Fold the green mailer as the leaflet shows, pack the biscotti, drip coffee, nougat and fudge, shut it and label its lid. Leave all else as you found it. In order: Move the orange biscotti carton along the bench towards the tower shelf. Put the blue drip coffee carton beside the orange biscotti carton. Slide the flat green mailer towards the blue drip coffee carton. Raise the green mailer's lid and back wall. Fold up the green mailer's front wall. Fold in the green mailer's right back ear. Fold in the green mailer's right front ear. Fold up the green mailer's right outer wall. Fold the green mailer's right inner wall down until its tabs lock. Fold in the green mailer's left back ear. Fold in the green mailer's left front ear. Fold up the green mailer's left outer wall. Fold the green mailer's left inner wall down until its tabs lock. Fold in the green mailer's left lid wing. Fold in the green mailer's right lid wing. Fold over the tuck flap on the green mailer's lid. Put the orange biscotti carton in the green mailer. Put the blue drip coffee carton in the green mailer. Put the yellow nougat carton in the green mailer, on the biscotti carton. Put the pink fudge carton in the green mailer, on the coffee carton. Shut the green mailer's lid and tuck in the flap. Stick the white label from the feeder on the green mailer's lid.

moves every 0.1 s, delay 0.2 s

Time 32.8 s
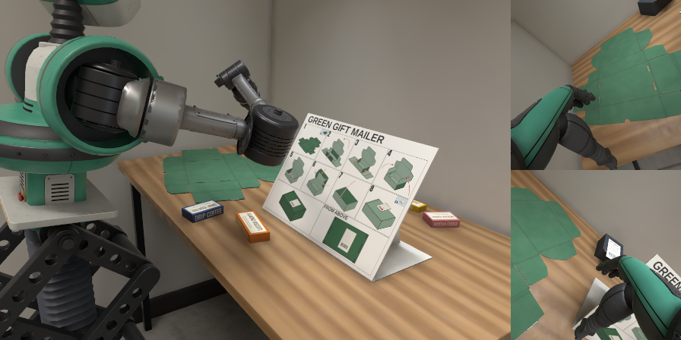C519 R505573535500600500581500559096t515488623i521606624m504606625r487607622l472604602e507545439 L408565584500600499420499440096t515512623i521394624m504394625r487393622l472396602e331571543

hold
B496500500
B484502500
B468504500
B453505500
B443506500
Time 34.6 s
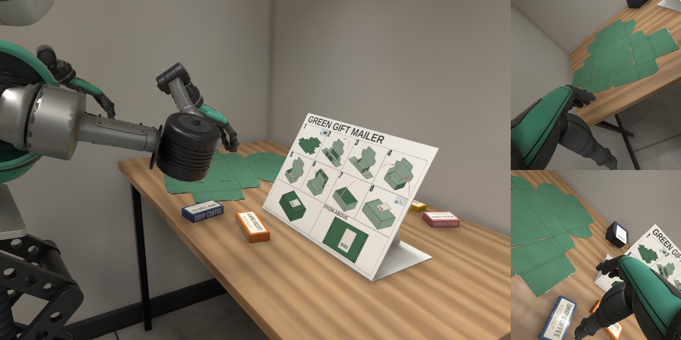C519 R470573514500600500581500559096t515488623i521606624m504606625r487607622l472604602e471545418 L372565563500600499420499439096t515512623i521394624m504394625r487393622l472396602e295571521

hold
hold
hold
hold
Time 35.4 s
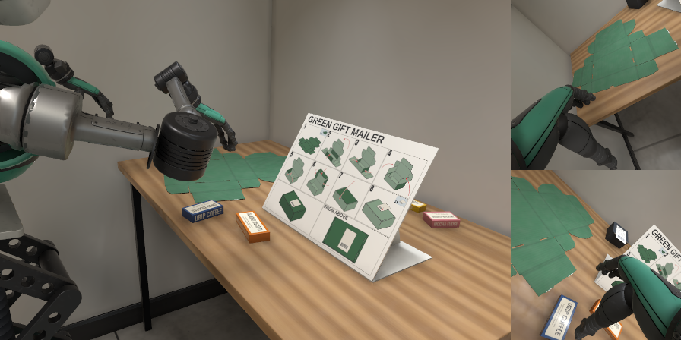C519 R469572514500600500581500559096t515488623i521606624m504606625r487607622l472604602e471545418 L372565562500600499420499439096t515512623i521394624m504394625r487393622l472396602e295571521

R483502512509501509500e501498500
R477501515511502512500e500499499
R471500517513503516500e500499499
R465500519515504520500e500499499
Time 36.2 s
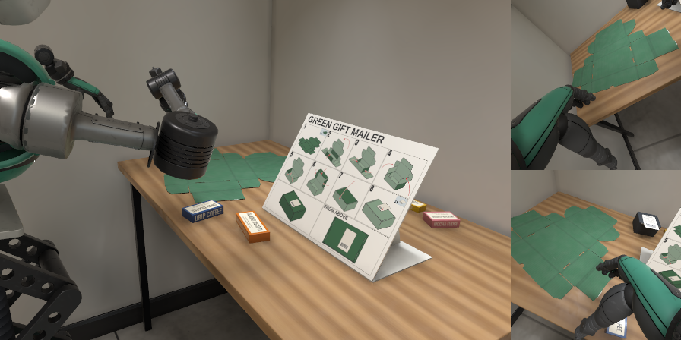C519 R449573525467590528582513555096t515488623i521606624m504606625r487607622l472604602e471544418 L372565563500600499420499439096t515512623i521394624m504394625r487393622l472396602e295571521

R447484512512510543500e502498498
R448480509509511548500e502498497
R451475506506512552500e501498497
R455471503503512556500e501498497
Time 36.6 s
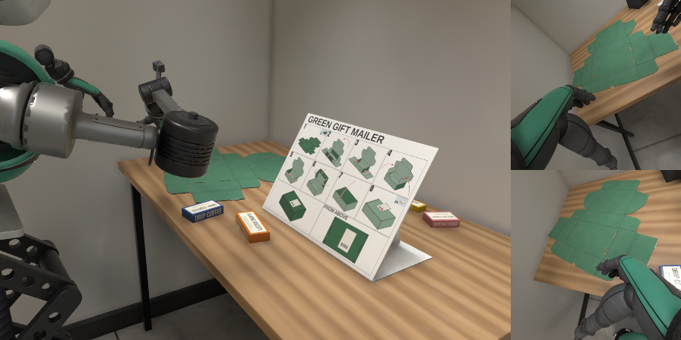C519 R424566533430550550571549550096t515488623i521606624m504606625r487607622l472604602e471543417 L372565563500600499420499439096t515512623i521394624m504394625r487393622l472396602e295571521

R460470500499512559500e501498497
R468470498495511562500e502498497
R475469497491511564500e501498497
R484472496488510565500e501499497
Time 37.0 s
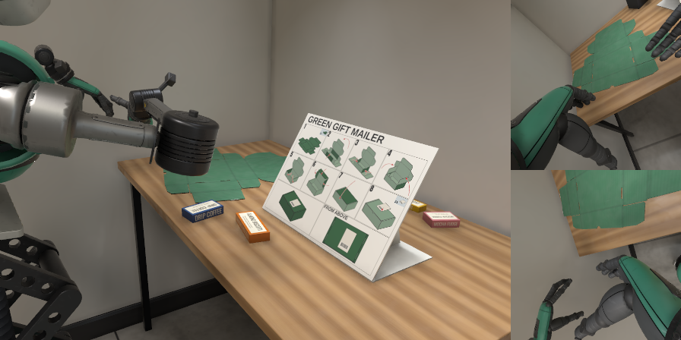C519 R408555534422497563531585543096t515488623i521606624m504606625r487607622l472604602e472543416 L372565562500600499420499439096t515512623i521394624m504394625r487393622l472396602e295571521

R491473495486508565500e501498497
R498478495485507566500e502498497
R504483495484506566500e501498497
R509488495484505565500e501500497
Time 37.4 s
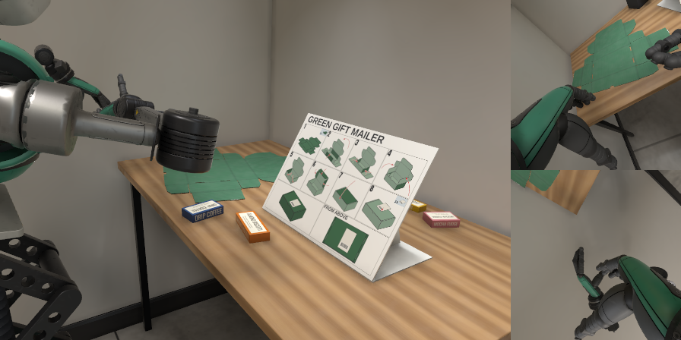C519 R402540533465450579446580526096t515488623i521606624m504606625r487607622l472604602e473542415 L372565563500600499420499439096t515512623i521394624m504394625r487393622l472396602e295571521

R513492495485504563500e501500497
R517497495487504562500e501500497
R520501495489504559500e501499497
R521505494490504557500e501499497
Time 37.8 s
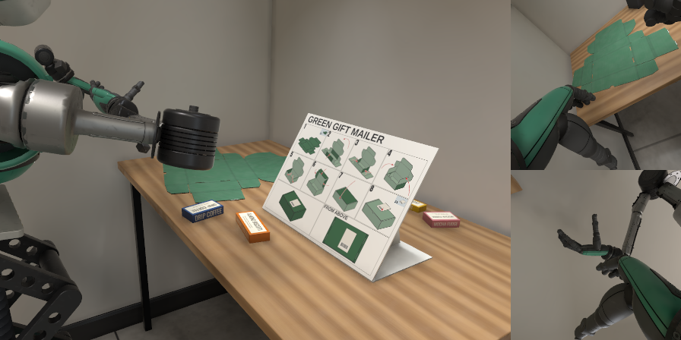C519 R408536532514463592403512520096t515488623i521606624m504606625r487607622l472604602e473540414 L372565562500600499420499439096t515512623i521394624m504394625r487393622l472396602e295571521

R522508493492504553500e501499497
R523510492494504550500e500499498
R522512492496505545500e501499498
R521512491498506541500e501499499
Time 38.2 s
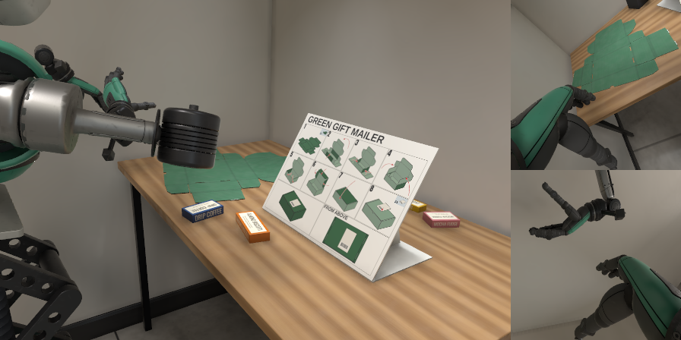C519 R417539530535498593422444528096t515488623i521606624m504606625r487607622l472604602e474540413 L372565563500600499420499439096t515512623i521394624m504394625r487393622l472396602e295571521

R519511491499507536500e500499500
R517511491500506531500e500498500
R515510492501506526500e500499500
R513509492501506522500e500500500
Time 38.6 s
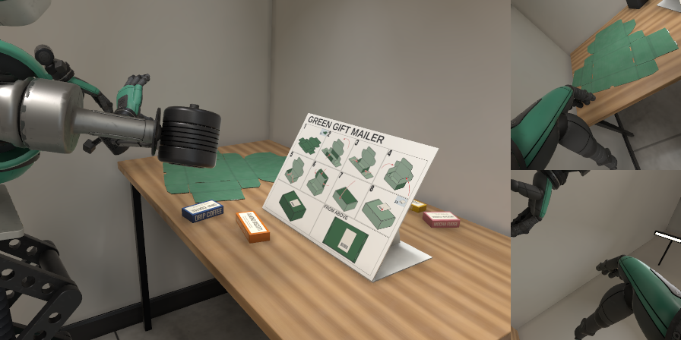C519 R426545526536523590466413536096t515488623i521606624m504606625r487607622l472604602e474539412 L372565563500600499420499439096t515512623i521394624m504394625r487393622l472396602e295571521

R510507493501505517500e500500500
R508506495501504513500e500499500
R505503497501502508500e500499500
R502501498
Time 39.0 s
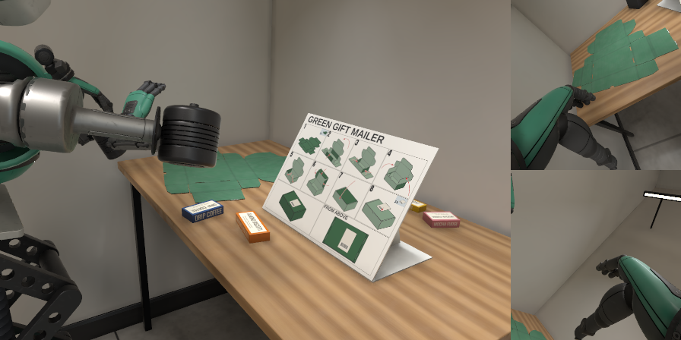C519 R431549523534533588496407537096t515488623i521606624m504606625r487607622l472604602e474539411 L372565563500600499420499439096t515512623i521394624m504394625r487393622l472396602e295571521

hold
R500500500
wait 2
R517511490492509507500t500502501i500498501m500497500r500497500l500498501 L517503497503505498500
R535523480484517514500t500508501i500492501m500492500r500492500l500494503e503500483 L535506494505509497500
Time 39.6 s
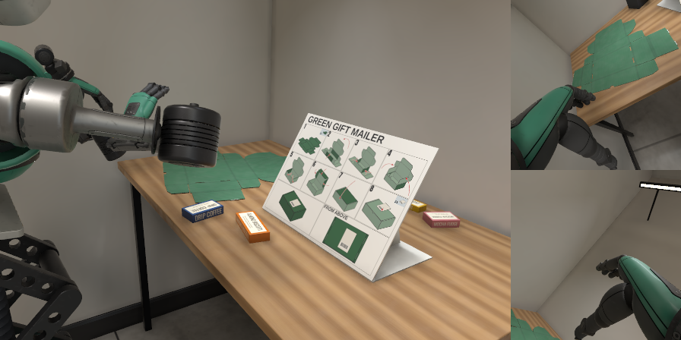C519 R432550523533534588501407536096t515488623i521606624m504606625r487607622l472604602e474539411 L372565563500600499420499439096t515512623i521394624m504394625r487393622l472396602e295571521

R546529474480521517500t500511501i500489501m500488500r500488500l500492504e504498479 L545508492507511496500
R547528474481521516500t500507500i500489500m500488500r500489500e503496481 L546507492507511496500
R546529475480521516500t500505500i500496500m500495500r500495500l501496502e502497484 L545508492507512496500
R546529476480521516500t500505500i500499500r500497500l501497502e502495487 L545508493507512496500
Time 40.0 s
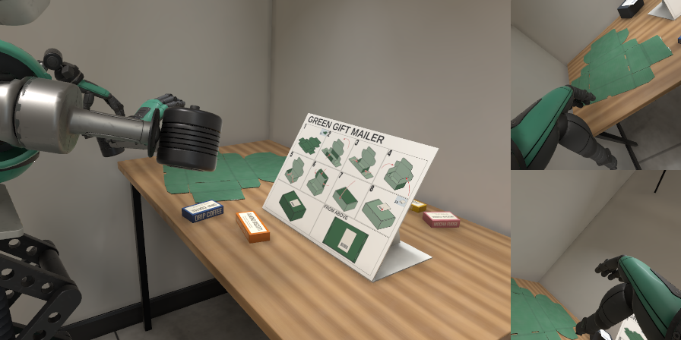C519 R444558516542554573522416550087t515495624i521597626m504599625r488599622l472599605e475539406 L383567561503600505415505448096t515512623i521394624m504394625r487393622l472396602e297569525

R546530476480521517500t500516501i500493501m500497500e502496490 L545509492507512495500
R547530476480521517500t500504500i500498500m500499500l500499500e501497493 L545508492507512495500
R547530476480521516500t500498500m500499500l499500500e501497495 L545508492507512495500
R547530475480521516500e500497499 L545507493507512495500
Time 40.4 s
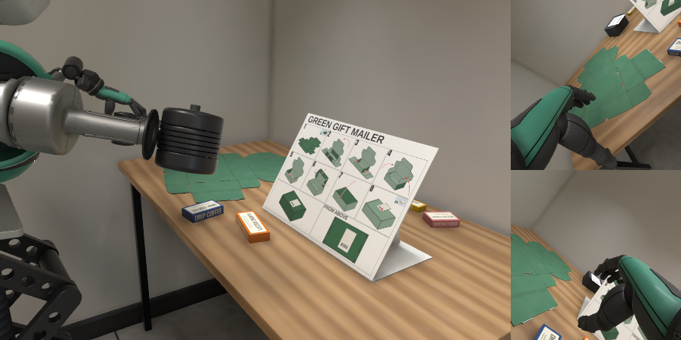C519 R463571506543580542554440559073t515504625i521592626m504593625r488592622l473593608e476538400 L401570559509599513408513463096t515512623i521394624m504394625r487393622l472396602e301564533

R547530475480521517500e500498502 L545508493506512495500e529506511
R548531476481521517500l500502499e500500506 L545508493506512495500
R548531477481520516500e499502512 L545508493507511495500
R545529477482519515500e499503515 L542507493507511495500
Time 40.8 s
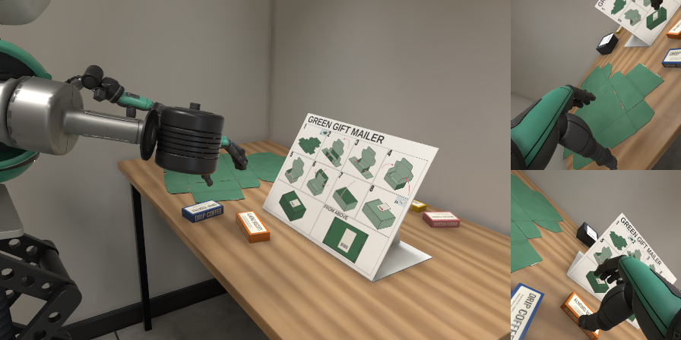C519 R482584495530595505581472551073t515503625i521591626m504592625r488592622l472591609e476537399 L419574557517596520404521481096t515512623i521394624m504394625r487393622l472396602e310563539

R528518485488512510500 L528504495
R511507494495505504500 L512502498502503498500
hold
hold
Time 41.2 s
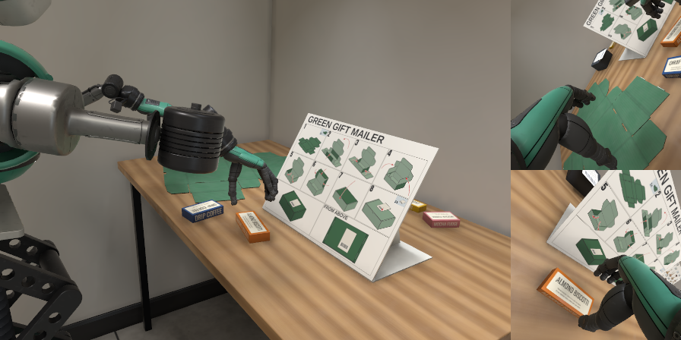C519 R498595487509597479594499534074t515503625i521591626m504592625r488592622l473590609e476538403 L435576555524594525404526495096t515512623i521394624m504394625r487393622l472396602e322568541

hold
hold
R501515501500501499500t500502500i500498500m500497500r500497500l499499500
R501530502500502499500t500504500i500496500m500495500r500495500l499496500
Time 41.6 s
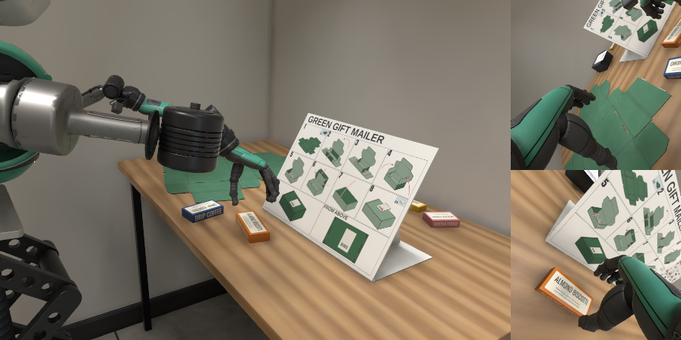C519 R499596486507597477595501532074t515502625i521591626m504592625r488592622l473590609e476538404 L436576555526593526404527496096t515512623i521394624m504394625r487393622l472396602e322568541

R500536502500502500500t500504500i500495500m500495500r500495500l499497500
R500530501t500504500i500495500m500495500r500495500l499500499
R500526500501501499500t500504500i500495500m500495500r500495500l499503498
R500523499t500504500i500495500m500495500r500495500l499504498e497507504
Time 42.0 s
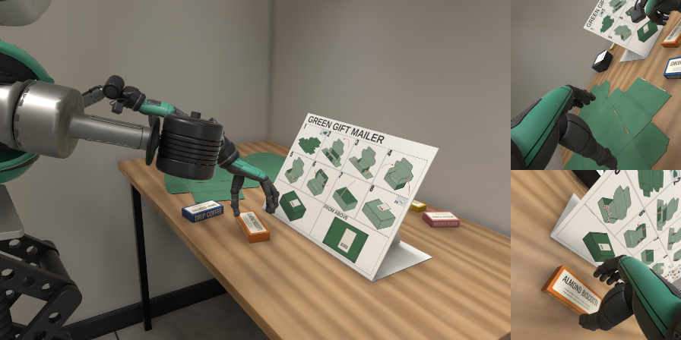C519 R499605487507597476595500530067t515506625i521587625m504587625r488588622l473583611e475542406 L436577555526593526404527496096t515512623i521394624m504394625r487393622l472396602e322568541

R499514500t500504500i500495500m500495500r500495500l499508498
R500505500500500500500t500504500i500495500m500495500r500495500
Rt500504500i500495500m500495500r500495500
Rt500504500m500495500r500495500
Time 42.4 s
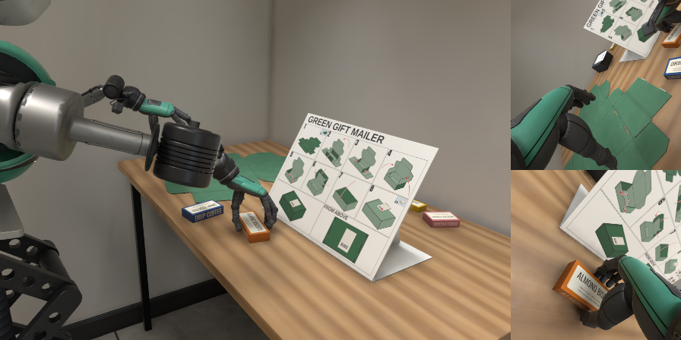C519 R499614487508597477596499529056t515510625i521581625m504581625r488582622l473584611e473545407 L436576555526593526404528496096t515512623i521394624m504394625r487393622l472396602e322568540

Rt500499500i500495500m500495500r500495500
Rt500499500i500495500m500500499r499500500
Rm500501500r500501500
Ri501495500
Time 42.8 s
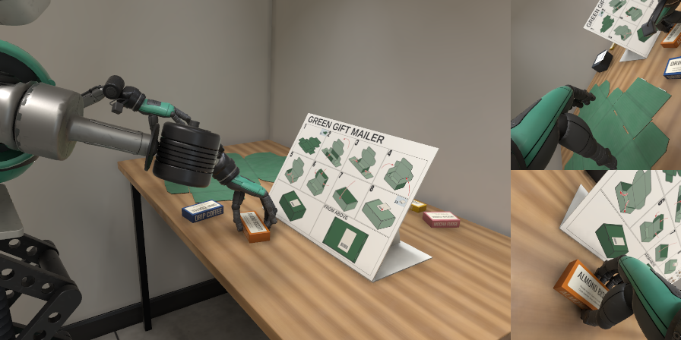C519 R499614487508597477596499529051t515512625i520580626m504576626r488576622l472590609e473545407 L436577555526593526404527496096t515512623i521394624m504394625r487393622l472396602e322568540

Ri501495500
Ri501494500
Ri500494500
Ri500494500
Rt500504500i500497500m500499500r500499500
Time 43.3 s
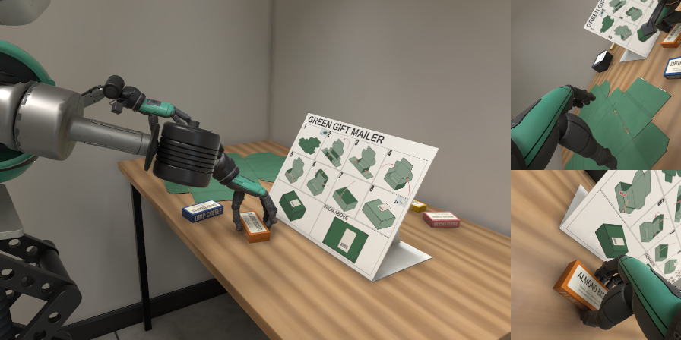C519 R499614487508597477596499529051t515511625i521576626m504577626r488577622l472590609e473545407 L436577555526593526404528496096t515512623i521394624m504394625r487393622l472396602e322568540

Rt500509499i500495499m500497499
R499500499t500514498i500493498m500496499r500498500
Ri500492498
Rt500513499i500490498m500495499r500498500
Rr500498499
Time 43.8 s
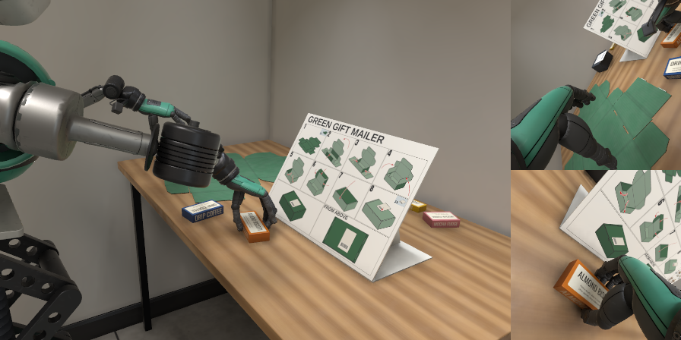C519 R499614487508597477596499529047t515514624i521576625m504576625r488577622l472590609e473545407 L436577555526593526404528496096t515512623i521394624m504394625r487393622l472396602e322568540

hold
Ri500491499r500498500
R499497500
R499486500
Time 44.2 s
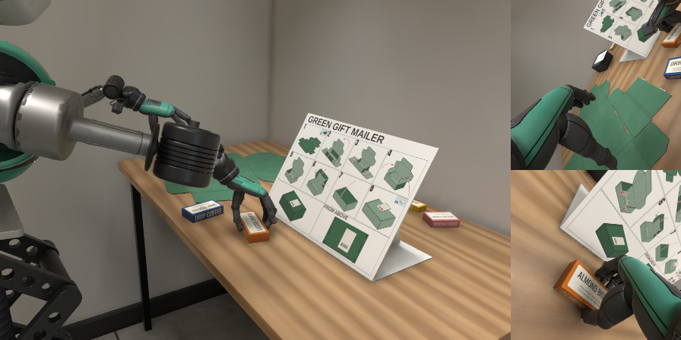C519 R499614487508597477596500529047t515513624i521575625m504575625r488576621l472590609e473545407 L436577555526593526404528496096t515512623i521394624m504394625r487393622l472396602e322568540

R501474498500498500500
R506473487500489500500
R510481475500479501500
R514491464500472501500
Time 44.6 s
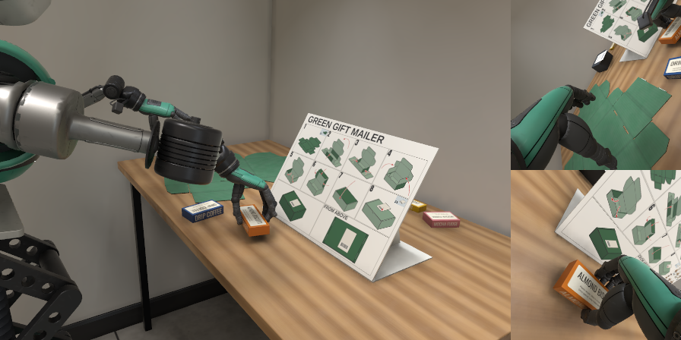C519 R499609487508597477595500530047t515513625i521574625m504575625r487575622l472590609e474543406 L436577555526593526404527496096t515512623i521394624m504394625r487393622l472396602e322568540

R516497461500469501500e497485438
R516501460500468501500e492485440
R515501461500468501500e487486443
R515502461500468502500e484488449
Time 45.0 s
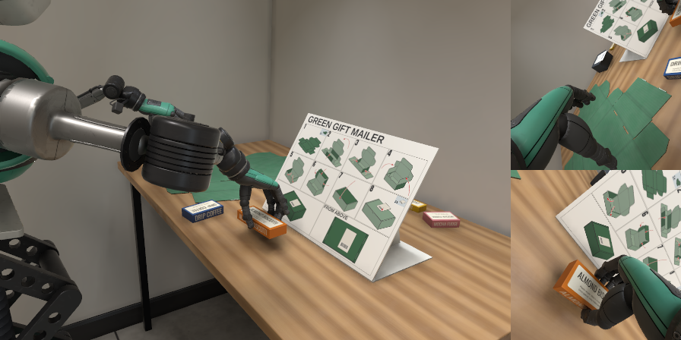C519 R506604473516597482575500566047t515513625i521574625m504575625r487575622l472590609e475538385 L436576554526593526404528496096t515512623i521394624m504394625r487393622l472396602e322568540

R515501461500468502500e483488457
R515501463500470501500e484489465
R514501465501472501500
R513501467501473501500
